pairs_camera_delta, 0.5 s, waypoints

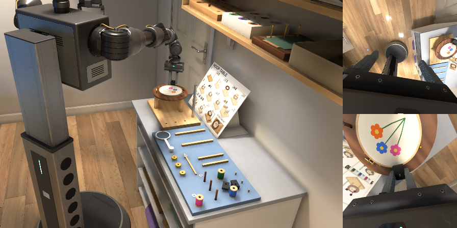R 12 -198 1892, -5 87 50, -97 -15 17, 25. L -431 -508 1700, -5 86 50, 99 11 -9, 110. Base. Camera 930, 5 -86 -50

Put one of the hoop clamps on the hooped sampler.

R: position x=+0 y=+4 z=+2 grip=-25 | L: position x=+0 y=+0 z=+0 | base forward=+0 left=+0 turn_left=+0.0
